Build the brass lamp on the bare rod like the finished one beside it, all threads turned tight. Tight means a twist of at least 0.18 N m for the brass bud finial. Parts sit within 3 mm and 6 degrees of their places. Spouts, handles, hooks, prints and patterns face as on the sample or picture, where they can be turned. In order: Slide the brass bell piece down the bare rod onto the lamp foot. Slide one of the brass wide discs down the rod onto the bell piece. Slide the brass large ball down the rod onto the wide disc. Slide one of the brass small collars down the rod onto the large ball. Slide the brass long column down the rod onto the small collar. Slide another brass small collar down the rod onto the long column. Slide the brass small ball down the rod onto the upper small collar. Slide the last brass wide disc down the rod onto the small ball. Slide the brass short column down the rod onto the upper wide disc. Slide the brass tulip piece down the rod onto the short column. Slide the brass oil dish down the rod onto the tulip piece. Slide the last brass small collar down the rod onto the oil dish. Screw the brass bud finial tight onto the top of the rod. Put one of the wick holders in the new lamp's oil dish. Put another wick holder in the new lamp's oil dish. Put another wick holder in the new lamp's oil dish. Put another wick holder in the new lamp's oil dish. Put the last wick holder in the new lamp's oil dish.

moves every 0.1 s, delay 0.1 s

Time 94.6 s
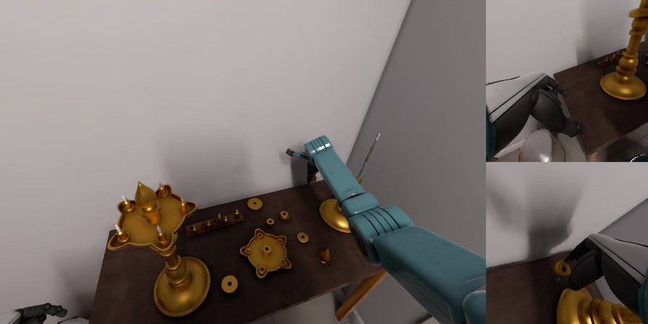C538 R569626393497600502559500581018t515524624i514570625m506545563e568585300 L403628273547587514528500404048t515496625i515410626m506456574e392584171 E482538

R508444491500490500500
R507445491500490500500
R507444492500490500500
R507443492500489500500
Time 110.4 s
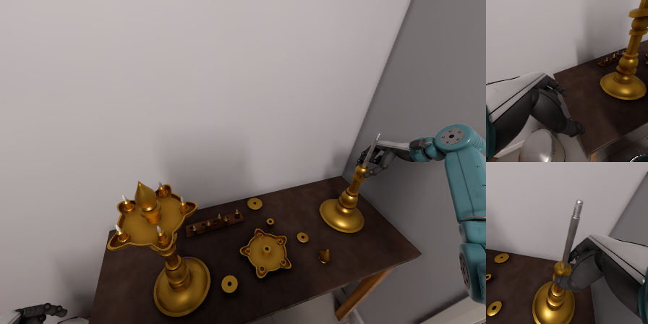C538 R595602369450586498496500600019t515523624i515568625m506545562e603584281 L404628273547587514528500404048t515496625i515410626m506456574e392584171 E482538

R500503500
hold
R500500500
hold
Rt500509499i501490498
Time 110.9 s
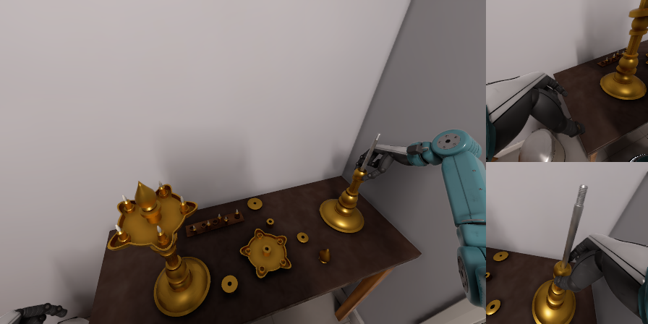C538 R595604369450586498496500600019t515523624i515568625m506545562e603584281 L404628273547587514528500404048t515496625i515410626m506456574e392584171 E482538

Rt500503500i500497500
R500499500t500499500i500501500
R500499500i500501500
R501498500t500498500i500502500
R504495500t500498500i500502500
R509492499t500495500i500507500m500499502
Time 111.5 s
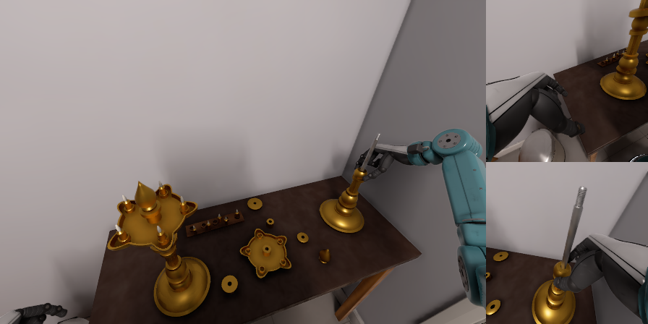C538 R596603369450587498496500600023t515520624i515571626m506545562e603584281 L404628273547587514528500404048t515496625i515410626m506456574e392584171 E482538

R512488494500504499500t500489500i500512500m500499506
R514484487500508498500t500485500i500516500
R515479478499512497500t500483500i500517500m500500506
R514475471499515496500t501489500m500500506e509509475
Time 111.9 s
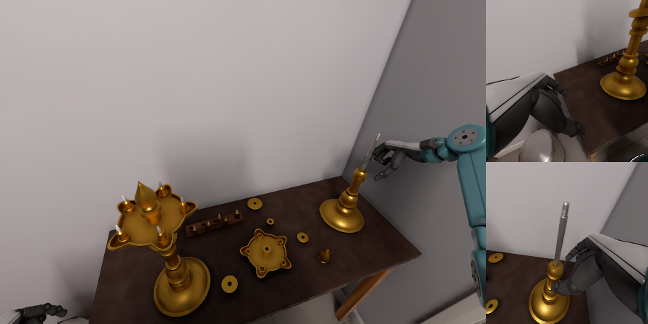C538 R602596364452588503506500600046t515505625i515589626m506544569e607584275 L404628273547587514528500404048t515496625i515410626m506456574e392584171 E482538

R506476466499517496500m500500505e504513473
R495481463499518497500
R478493466499515498500m500500502
R463506472499510500500
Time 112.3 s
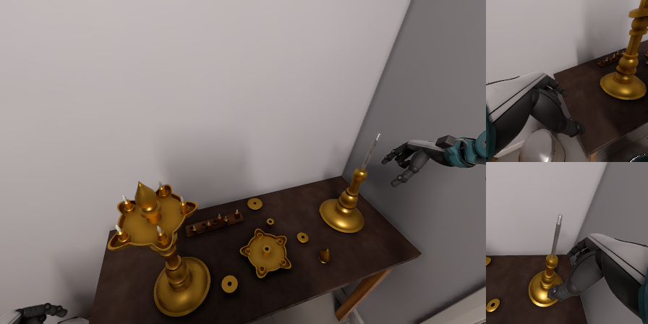C538 R600589350459590514531499595054t515499624i515594626m506544574e607591264 L403628273547587514528500404048t515496625i515410626m506456574e392585171 E482538

R455516484500506501500
R452522493500503502500
R453525501500500503500
R454526506
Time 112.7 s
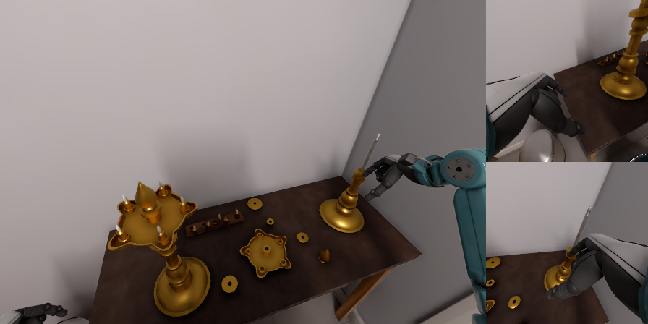C538 R580597346458589516536500593054t516499624i515594626m506544574e598600259 L404628273547587514528500404048t515496625i515410626m506456574e392585171 E482538

R455527510501499502500
R456528512501499503500
R458529514501499503500
R459530517501499502500
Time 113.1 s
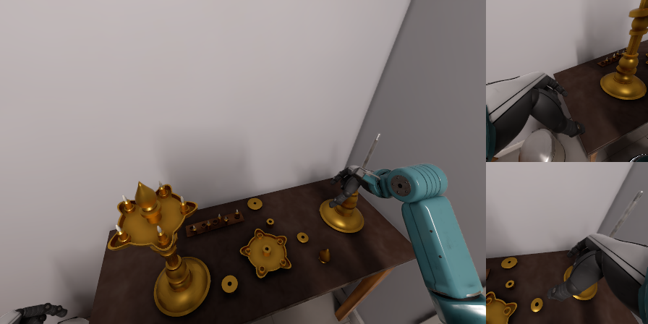C538 R562609351455588517535500594054t516499624i515594626m506544574e588605259 L404628273547587514528500404048t515496625i515410626m506456574e392585171 E482538

R460530519
R461530520501499501500
R462530521501499502500
R462530521
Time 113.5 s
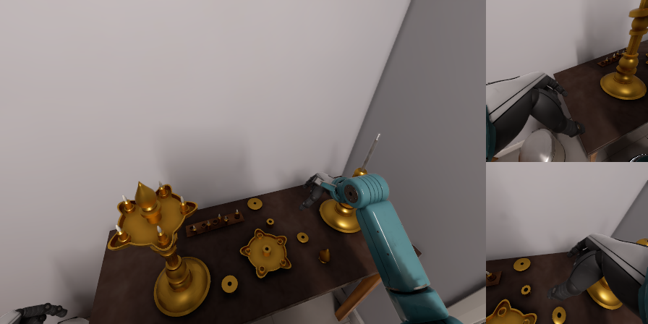C538 R545621360453586517534500594054t516499624i515594626m506544574e577609263 L404628273547587514528500404048t515496625i515410626m506456574e392585171 E482538

R463531522
R464531524501501500500
R465531525501502500500e474498517
R466531524500502500500e481494520
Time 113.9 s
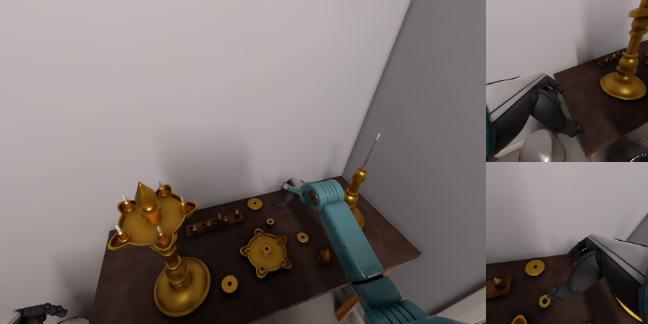C538 R529635370452586517534500594054t516499624i515594626m506544574e565609270 L404628273547587514528500404048t515496625i515410626m506456574e392585171 E482538

R470529522500503500500e487492522
R475525520500503500500e491490522
R482519515e494491518
R489513510500502500500e493493512
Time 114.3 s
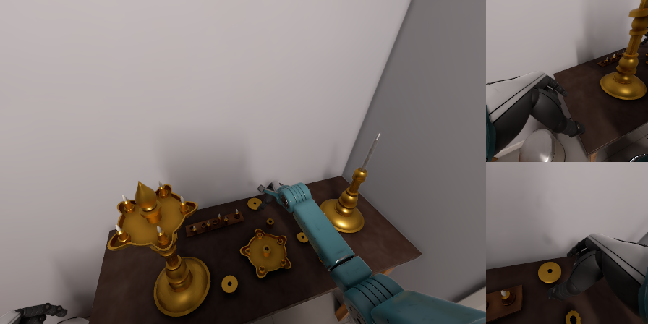C538 R518645378453586518537500593054t516499624i515594626m506544574e560605279 L404628273547587514528500404048t515496625i515410626m506456574e392584171 E482538

R495507505e495497506
hold
R500500500
hold
R499501500t500503500i501499500
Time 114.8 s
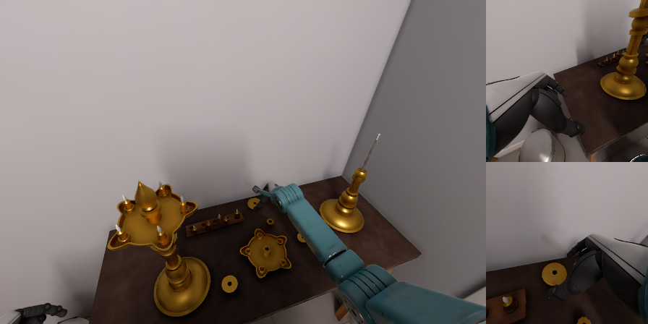C538 R517647379453586519538500592054t516499624i515594626m506544574e559604280 L404628273547587514528500404048t515496625i515410626m506456574e392584171 E482538

R497507503t500505500i501493500e500497505
R495514505i500491500e500495509
R495516505t500505500i500496500e497495508
R494514504t500505500i500497500
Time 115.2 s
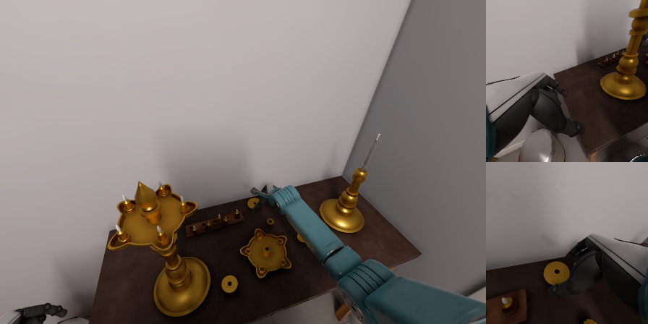C538 R515652381453586519538500592046t516504624i515587626m506544574e558602283 L404628273547587514528500404048t515496625i515410626m506456574e392584171 E482538

R495511503t499500500i500500499
R496509502500500499500t499505500i500494500m500500499
R498505502t500502500i500499500m499500500
R498504501t500506500i500494500m500500499
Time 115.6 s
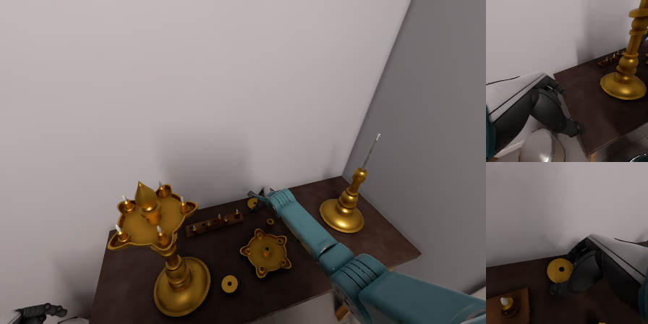C538 R513655382454587519538500592040t515509624i515583625m506544574e556601284 L404628273547587514528500404048t515496625i515410626m506456574e392584171 E482538

Rt501500500i500502500m500500501
Rt500499500
hold
hold
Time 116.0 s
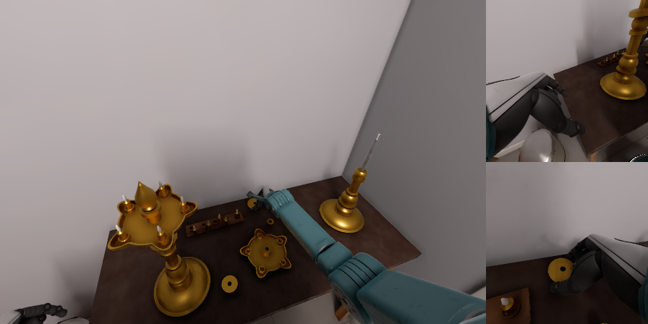C538 R513656382454587519538500592040t516509624i515585625m506544575e555601285 L404628273547587514528500404048t515496625i515410626m506456574e392584171 E482538

Rt499502500i500497500
R500500500t499504500i500495500
hold
Rt500504500i500495500
Rt499500500i500499500m500500499
Rt500507499i501492499m500500498
Rt500515498i501485498m500500497
Rt501520497i502481497m500500497
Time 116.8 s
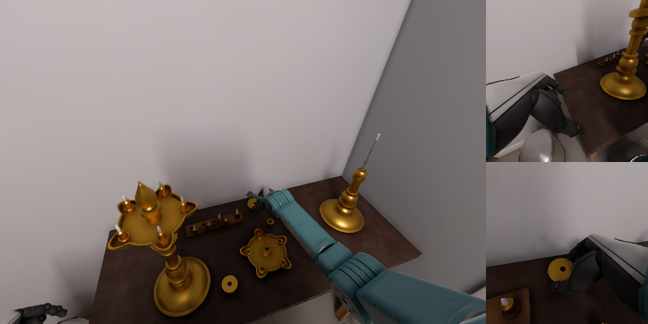C538 R513656382454587519538500592034t516512624i515579625m506544572e555601285 L404628273547587514528500404048t515496625i515410626m506456574e392584171 E482538

Rm500500497
Rt501522497i502479496m500500497
Rt501521497m500500497
Rm500500497
hold
Rm500500497
hold
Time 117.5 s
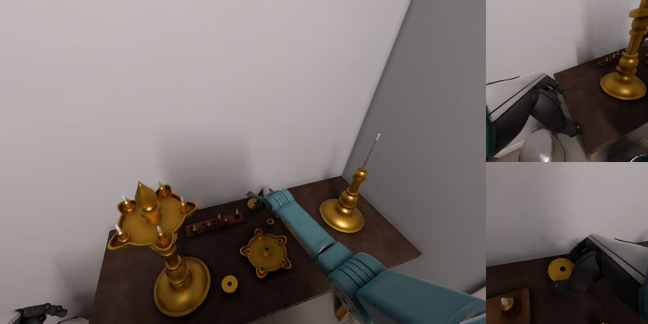C538 R513656382454587519538500592033t516513624i515578625m506544566e555601285 L404628273547587514528500404048t515496625i515410626m506456574e392584171 E482538

Rm500500497
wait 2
R500497500m500501499
R501494500
R502487500500499500500
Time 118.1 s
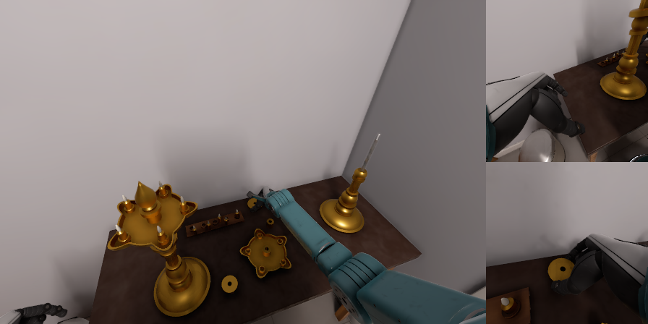C538 R513655382454587519538500592033t515513624i515578625m506544563e556601284 L404628273547587514528500404048t515496625i515410626m506456574e392584171 E482538

R504480498500498500500
R508469497500497501500
R512460496500496500500
R515453495500495500500
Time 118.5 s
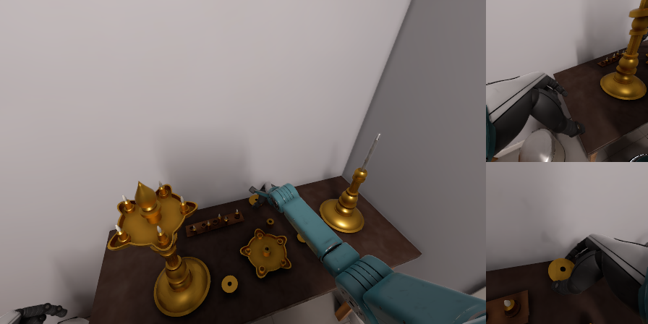C538 R516645381453587518535500594034t515513624i515578625m506545563e562602283 L404628273547587514528500404048t515496625i515410626m506456574e392584171 E482538

R517451494500494500500e529494503
R519449495500494500500e530490506
R521449495500494500500
R523449495500495501500
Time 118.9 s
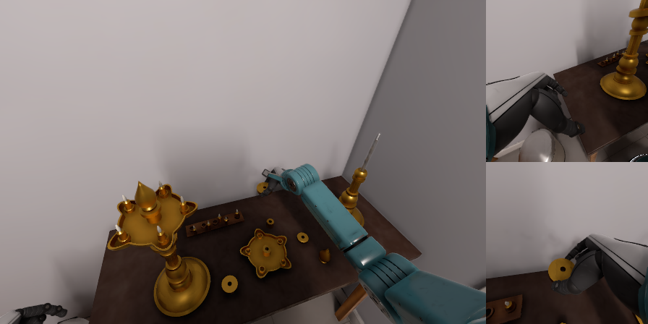C538 R523625379452587514528500596034t515513624i515578625m506545563e574599285 L404628273547587514528500404048t515496625i515410626m506456574e392584171 E482538

R525450495500495501500
R526451496500495500500
R527452496500495500500
R529453495499495500500
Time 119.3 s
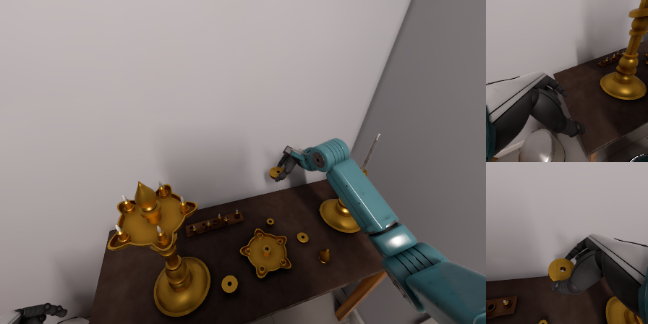C538 R533604376451587511521500598034t515513624i515578625m506545563e584592288 L404628273547587514528500404048t515496625i515410626m506456574e392584171 E482538

R530454495500495500500
R531455496500496500500
R532456496500496500500
R534457496500495500500
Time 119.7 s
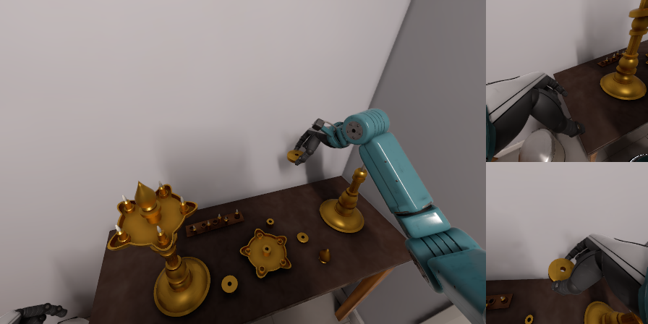C538 R546585374451587507514500599034t515513624i515578625m506545563e593583291 L404628273547587514528500404048t515496625i515410626m506456574e392584171 E482538

R536459496500495500500
R538460497499496500500
R539462497500496500500
R542466496500495500500
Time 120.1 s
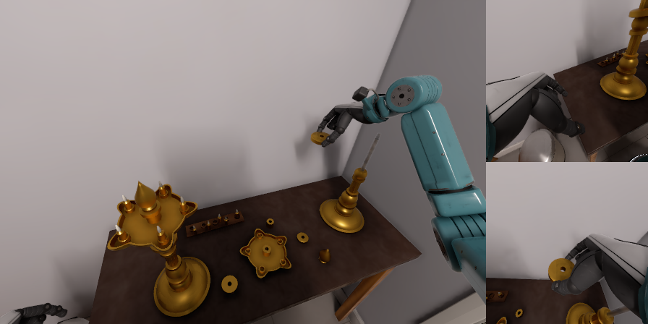C538 R561568372450587504507500600034t515513624i515578625m506545563e600573293 L404628273547587514528500404048t515496625i515410626m506456574e392584171 E482538

R545470496500494500500t503521497
R548478497500495500500
R549488497500495500500
R544501497500496500500
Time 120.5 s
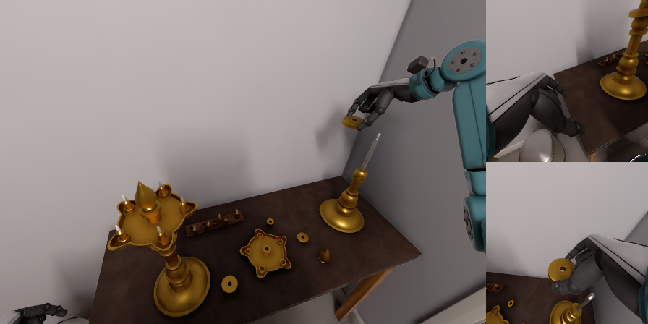C538 R581557370450587500500500600034t515513624i515578625m506545563e607563292 L404628273547587514528500404048t515496625i515410626m506456574e392584171 E482538

R536510497
R524514498500499500500
R514511499
R506505500
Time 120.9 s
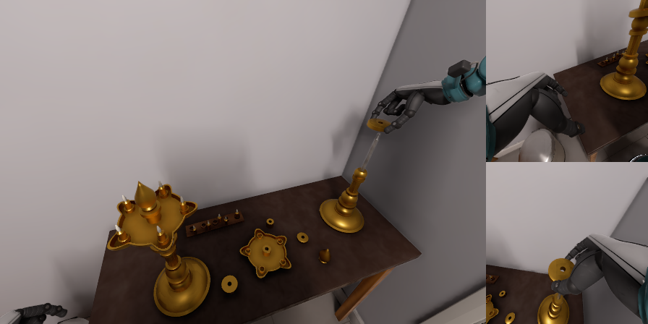C538 R594561369450586498496500600034t515513624i515578625m506545563e610563289 L403628273547587514528500404048t515496625i515410626m506456574e392584171 E482538

R502501500
hold
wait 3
R499499500
hold
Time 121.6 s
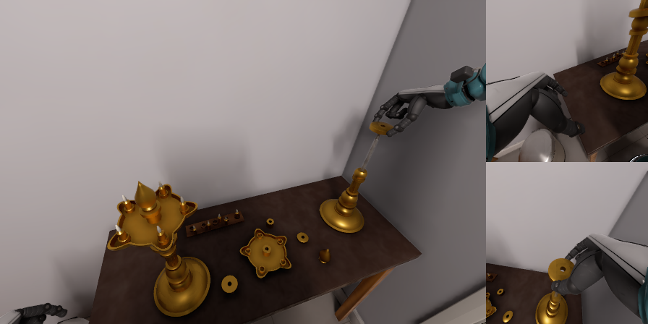C538 R595562369450587498496500600034t515513624i515578625m506545563e610563289 L404628273547587514528500404048t515496625i515410626m506456574e392584171 E482538

hold
hold
R500501499
R500503499
R500504500
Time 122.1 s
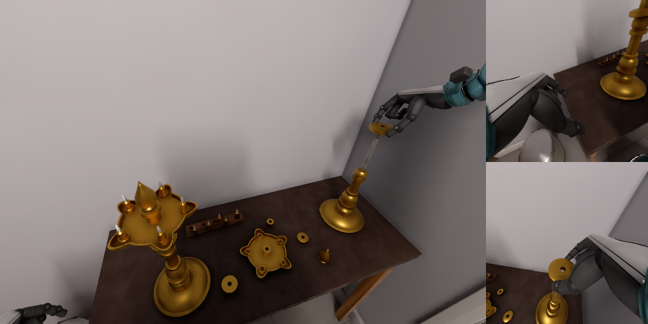C538 R595563369450587498496500600034t515513624i515578625m506545563e610564289 L404628273547587514528500404048t515496625i515410626m506456574e392584171 E482538

R500505500
R500505499
R500505499
R500504500
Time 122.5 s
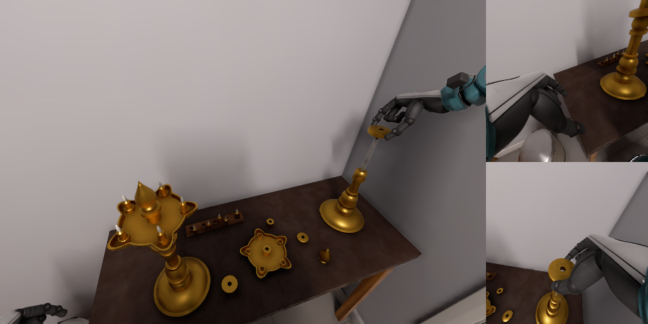C538 R595565369450586498496500600034t515513624i515578625m506545563e610565288 L403628273547587514528500404048t515496625i515410626m506456574e392584171 E482538

R500503500
hold
hold
hold
R500503500
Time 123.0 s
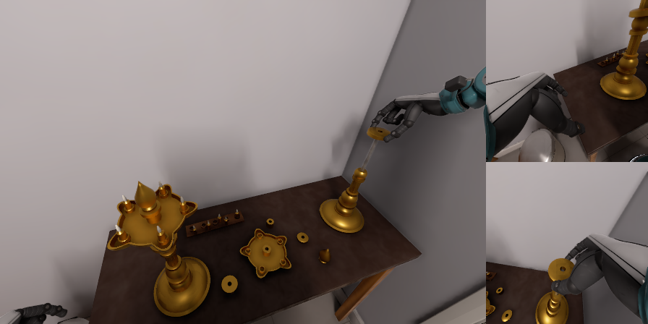C538 R595566369450587498496500600034t515513624i515578625m506545563e610566288 L404628273547587514528500404048t515496625i515410626m506456574e392584171 E482538

R500508500
R500513500
R500517500
R500529500
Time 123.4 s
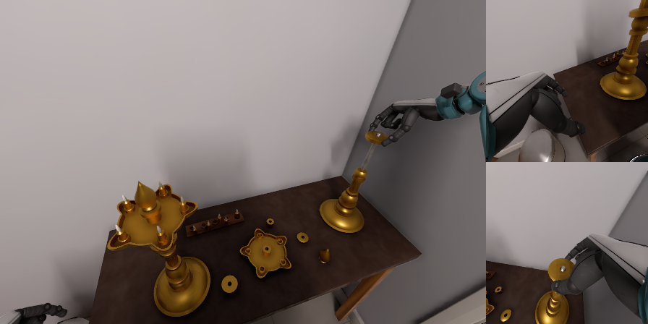C538 R595572369450586498496500600034t515513624i515578625m506545563e609569287 L404628273547587514528500404048t515496625i515410626m506456574e392584171 E482538

R500540500
R499547500
R500545500
R500535499
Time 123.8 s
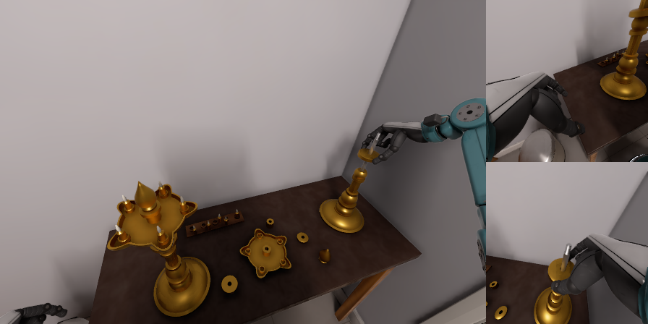C538 R595590369450586498496500600034t516513624i515578625m506545563e607578282 L403628273547587514528500404048t515496625i515410626m506456574e392584171 E482538

R500524500
R500514500
R500508500
R500503500
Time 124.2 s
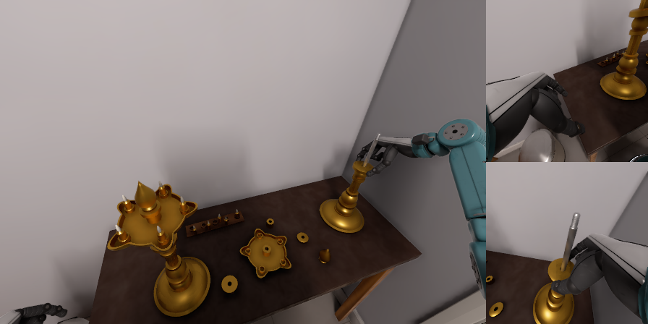C538 R595598369450586498496500600034t516513624i515578625m506545563e606581280 L404628273547587514528500404048t515496625i515410626m506456574e392584171 E482538

hold
hold
Rt501511499i501490499 L500499500500502498500
Rt499500500i500499500 L500498501500504497500
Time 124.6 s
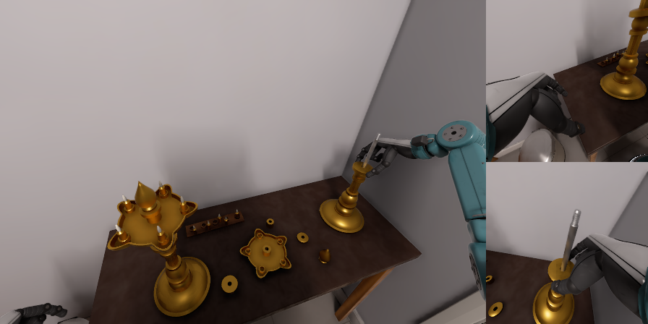C538 R595598369450586498496500600034t516512624i515578625m506545563e606581281 L404628273548587513527500404048t515496625i515410626m506456574e392584171 E482538

R500498500t500499500i500501500 L500497501501506495500
Rt500499500i500501500 L500496502501508494500
R504495500t500498500i500502500 L499495502501509492500
R508491500t500498500i500502500 L498494501501509491500
